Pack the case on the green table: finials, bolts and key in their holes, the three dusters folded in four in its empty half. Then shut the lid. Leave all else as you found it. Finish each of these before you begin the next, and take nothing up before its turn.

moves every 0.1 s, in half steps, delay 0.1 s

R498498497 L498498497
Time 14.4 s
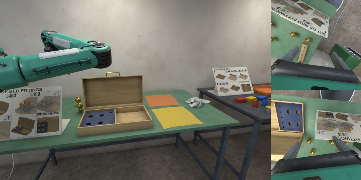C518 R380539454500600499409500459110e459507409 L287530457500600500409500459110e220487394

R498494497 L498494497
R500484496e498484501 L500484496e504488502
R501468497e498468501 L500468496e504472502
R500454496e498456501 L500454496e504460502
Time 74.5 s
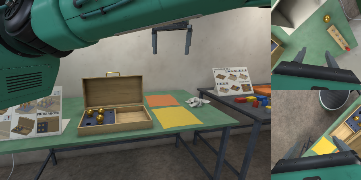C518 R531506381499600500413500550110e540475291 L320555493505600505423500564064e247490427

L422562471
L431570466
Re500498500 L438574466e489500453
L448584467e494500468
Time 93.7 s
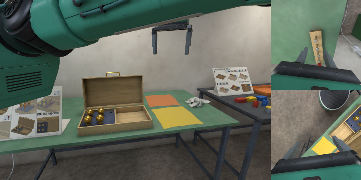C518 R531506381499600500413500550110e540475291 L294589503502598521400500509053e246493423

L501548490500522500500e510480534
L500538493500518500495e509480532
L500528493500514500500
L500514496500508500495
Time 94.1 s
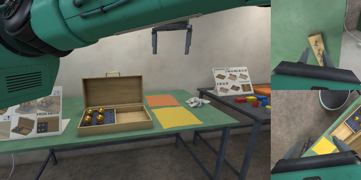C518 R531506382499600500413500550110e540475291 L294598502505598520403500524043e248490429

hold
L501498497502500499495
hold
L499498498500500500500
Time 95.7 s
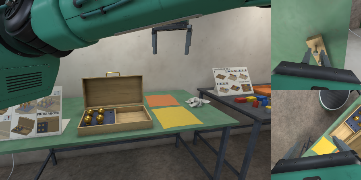C518 R531506381499600500413500550110e540475291 L294608503506598520404500526030e252489439

L499498498
hold
L499498498500500500493
hold
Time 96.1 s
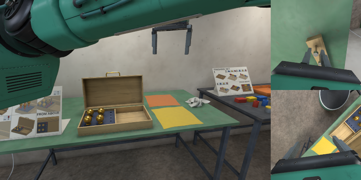C518 R531506381499600500413500550110e540475291 L294608503506598520404500526023e252489439

L499498498500500500493
hold
L499498498500500500494
hold
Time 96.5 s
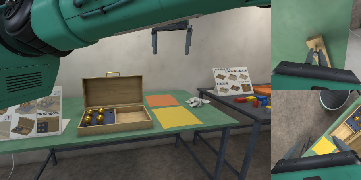C518 R531506381499600500413500550110e540475291 L294608503506598520404500526016e252489439

L501498497500500500494
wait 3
L499482498
L499464498
L499442498
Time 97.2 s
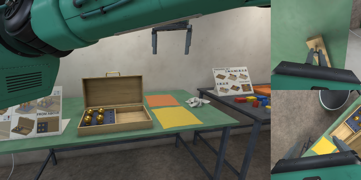C518 R531506382499600500413500550110e540475291 L294606503505598520404500526015e251488437

L501426497
L505410497
L512404497
L525406498
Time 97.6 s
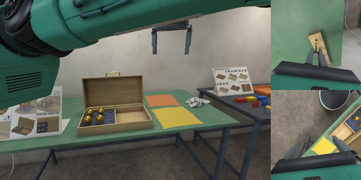C518 R531506381499600500413500550110e540475291 L295590503505598520404500526015e247486427

L538410497
L550416497
L560422498
L564424497
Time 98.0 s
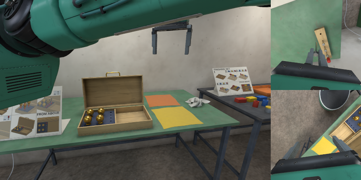C518 R531506381499600500413500550110e540475291 L303572503505598520404500526015e246486424

L565424494
L567426493
L570432491e510510534
L576442485e514510541
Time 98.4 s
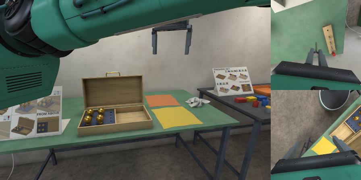C518 R531506381499600500413500550110e540475291 L317557502505598520404499527015e248487430

L582450476e518506548
L587462469e523502554
L589472465
L590478462
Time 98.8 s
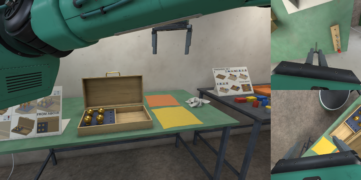C518 R531506381499600500413500550110e540475291 L334548497505598520404499526015e253488441

L590480462501500497500
L590480462
L590480462
L591480461500500500500
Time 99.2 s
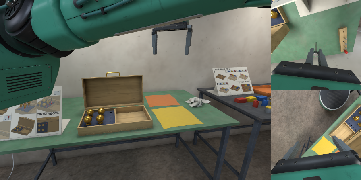C518 R531506381499600500413500550110e540475291 L353543490506598520404500526015e262488455

Re501500502 L590480462e574490583
L590478462
L590478462
L590484459
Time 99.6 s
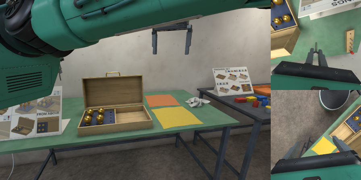C518 R531506381499600500413500550110e540475291 L372539482505598521403499526015e278486473

L590490459
L590498462e607492565
L591504464e610494558
L591512464e615500551
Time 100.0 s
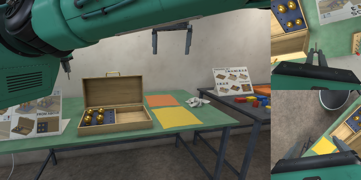C518 R531506381499600500413500550110e540475291 L391538475505598520403499526015e301484486

L588520463e614506542
L588520463e616508533
L586520464e613514526
L586522464e612516519
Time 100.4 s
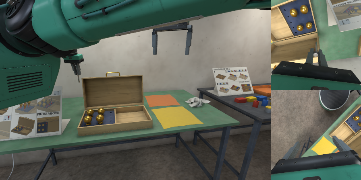C518 R531506381499600500413500550110e540475291 L409542467505598520403499526015e325486494

L586522464e609514512
L587522466e609512504
L587526469
L582538476
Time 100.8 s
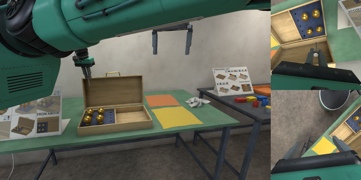C518 R531506381499600500413500550110e540476291 L428547461505598520403499526015e348489495

L576550485
L563564498
L551574510
L545582519e533544489
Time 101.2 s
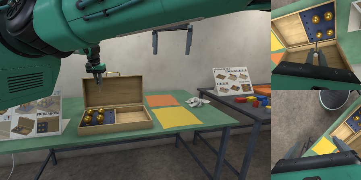C518 R531506381499600500413500550110e540475291 L444559458505598520403499526015e362497493

L538584523e532542487
L533586522e525546487
L526590519e522548486
L514586515e513546487
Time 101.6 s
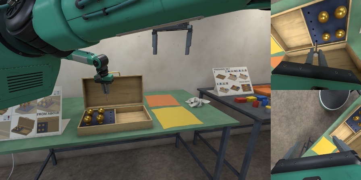C518 R531506381499600500413500550110e540475291 L452577462505598520403499526015e368506490

L502578511e507542489
L495560508e502532492
L493542504
L496522500
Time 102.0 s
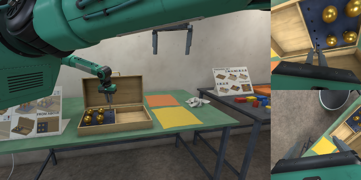C518 R531506381499600500413500550110e540475291 L454592464505598520404500526015e369513488

hold
L497498499
hold
hold
hold
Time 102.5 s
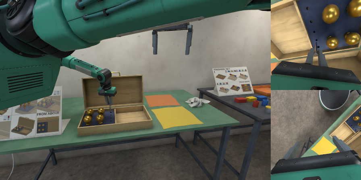C518 R531506381499600500413500550110e540475291 L453594465505598520404500526015e368514488

L496498500
hold
L496498500
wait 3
L497504499
L497510499
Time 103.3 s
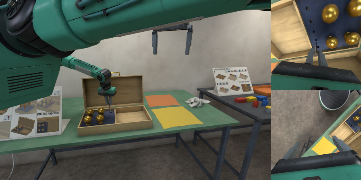C518 R531506381499600500413500550110e540475291 L453594465505598520404500526015e368514488

L497518499
L499522498
L499520498
L498514501
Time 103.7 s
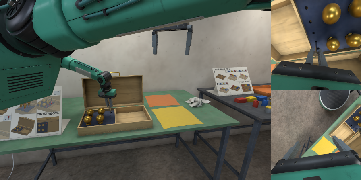C518 R531506381499600500413500550110e540475291 L453599465505598520404500526015e368517487

L498506501
hold
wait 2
L497500499
L497502499
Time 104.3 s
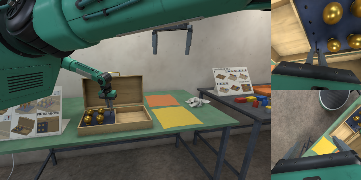C518 R531506381499600500413500550110e540475291 L454600465505598520404500526015e369517487

L497506499
L497506499
L497506499
L497504499
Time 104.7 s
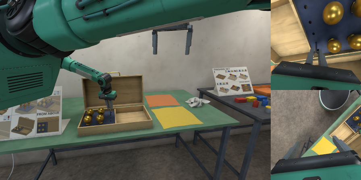C518 R531506381499600500413500550110e540475291 L454601465505598520404500526015e369518487

hold
hold
hold
L496500498
L496502498
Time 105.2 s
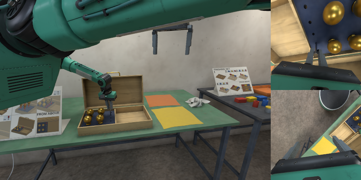C518 R531506381499600500413500550110e540475291 L454602465505598520404500526015e369519486

L498504497
L499506498
L499506498
hold
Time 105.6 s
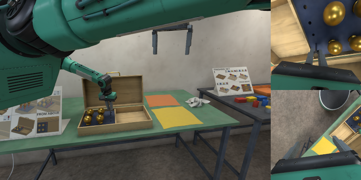C518 R531506381499600500413500550110e540475291 L454603465505598520404500526015e369519486

L497500499
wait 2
L497502499
L497506499
L497512499
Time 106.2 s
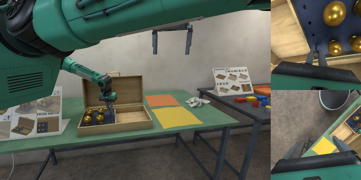C518 R531506381499600500413500550110e540475291 L454604465505598520404500526015e369520486

L497514499e505504497
L497514499e505504497
L499510498e503502498
L497504499499498498500
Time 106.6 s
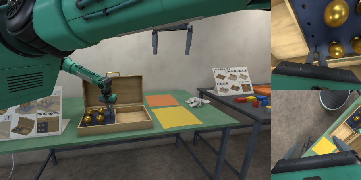C518 R531506381499600500413500550110e540475291 L454607465505598520404500526015e370521485

hold
hold
hold
L497500499500500500511
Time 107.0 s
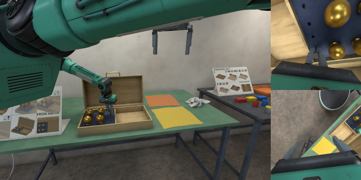C518 R531506381499600500413500550110e540475291 L454608465506598520403501526015e369521485

hold
hold
hold
hold
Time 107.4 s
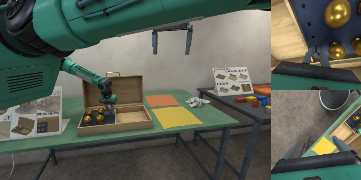C518 R531506381499600500413500550110e540475291 L454608465506598520403500526026e369521485

hold
hold
L498480497
L498460497
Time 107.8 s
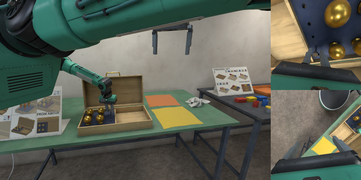C518 R531506381499600500413500550110e540475291 L454608465506598520403500526026e369521485

L498436497
L497420495e500456514
L496406493
L490396492
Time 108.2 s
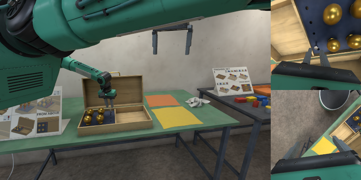C518 R531506381499600500413500550110e540475291 L453594464506598520403501526026e368513488

L478396488
L469398484e477446517
L459400481e476444515
L455402481e469446515
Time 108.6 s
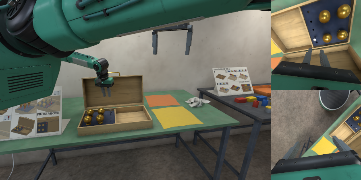C518 R531506381499600500413500550110e540475291 L449573462506598520403501526026e363501492

L449408483e465450512
L441412490
L427426501
L413442515
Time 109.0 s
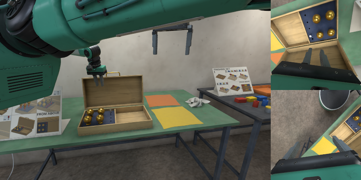C518 R531506381499600500413499550110e540475291 L438554459506598520403501526026e353492495

L404460528
L399472535e388478499
L399478538
L399478538
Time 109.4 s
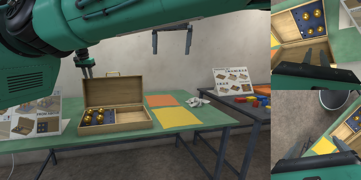C518 R531506381499600500413500550110e540476291 L419546465506598520403501526026e329487494

L398480536
L398480536
L397482539501500502500e376488458
L399484538
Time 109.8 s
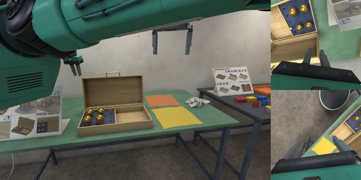C518 R531506381499600500413499550110e540476291 L399542472506598520403501526026e303486488

L400490540
L398498541
L399508542
L400514544
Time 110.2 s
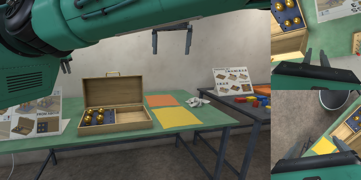C518 R531506381499600500413500550110e540475291 L378541481506598520403500526026e280487474

L401516546
L402518543
L402518543
L404518542
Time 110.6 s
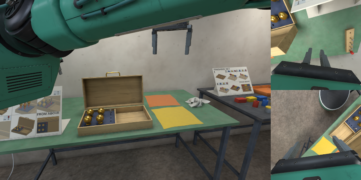C518 R531506381499600500413500550110e540475291 L358545490506598520403500526026e263488457

L403518545
L402518543
L402518543
Re501498502 L404520542e471504447
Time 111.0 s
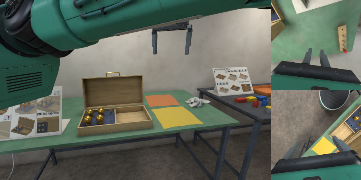C518 R531506381499600500413500550110e540475291 L338549500506598520403500526026e253487442

L404524539
L405530534500500500500
L405542522
L409552513
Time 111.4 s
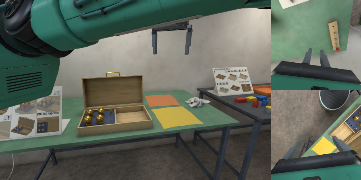C518 R531506381499600500413500550110e540475291 L319555508506598520403501526026e249487432

L413560505
L419566499e489498471
L421572498e492502479
L427574501
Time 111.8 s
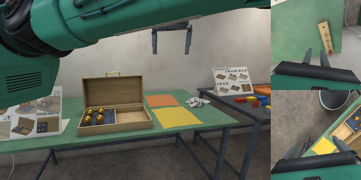C518 R531506381499600500413500550110e540475292 L301568509506598520403501526026e247487426

L441582504
L458590508
L480590513501500502500
L495582515
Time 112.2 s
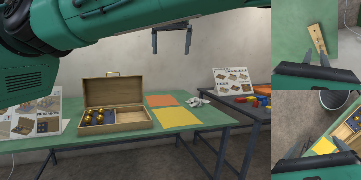C518 R531506381499600500413500550110e540475292 L290586511506598520403501526026e248486431

L503564512
L503544508
L502522503
hold
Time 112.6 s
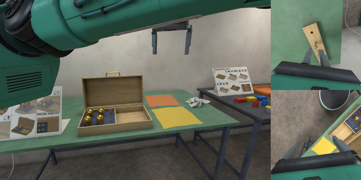C518 R531506382499600500413500550110e540475291 L290599514506598520403500526026e252488439

hold
hold
hold
hold
L503498498
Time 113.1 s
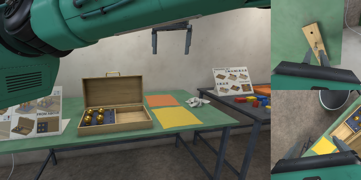C518 R531506381499600500413500550110e540475291 L290599514505598520403500526026e252488439

hold
hold
hold
L499504498
L500512500
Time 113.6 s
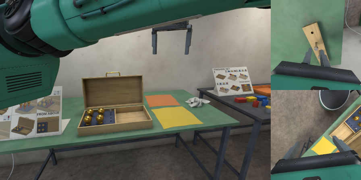C518 R531506381499600500413500550110e540475291 L291599514505598520403500526026e252488439

L501518502
L500522504
L500526504500502500500
L499526503
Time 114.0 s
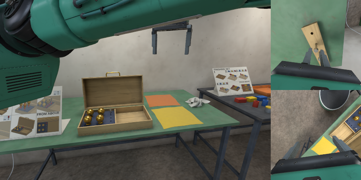C518 R531506381499600500413500550110e540475291 L291603514506598520403500526026e254489443

L499522503
L498514501
L500506500
hold
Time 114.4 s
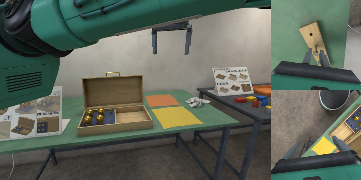C518 R531506382499600500413500550110e540475291 L291608515506598520404500527026e255490446

hold
hold
L499498498500500500493
hold
L501498497500500500493
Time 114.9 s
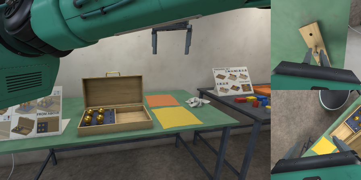C518 R531506381499600500413500550110e540475291 L291608515506598520404500527019e256490446

L501498497
L501498497500500500494
L499498498
L499498498500500500494
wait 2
L501482497
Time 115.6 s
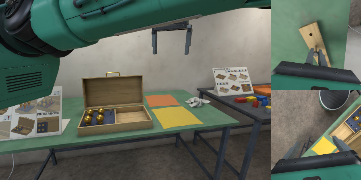C518 R531506381499600500413500550110e540475291 L291608515506598520404500527015e256490446

L501464497
L499440498
L501424497e477492456
L504412495e473494451
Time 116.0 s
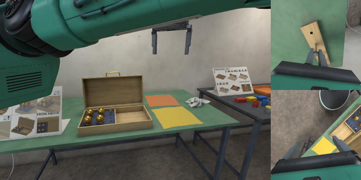C518 R531506382499600500413500550110e540475292 L291599515505598520404500527015e252488439

L512406493e477496453
L526404493e482496464
L541410490e490500473
L555418486
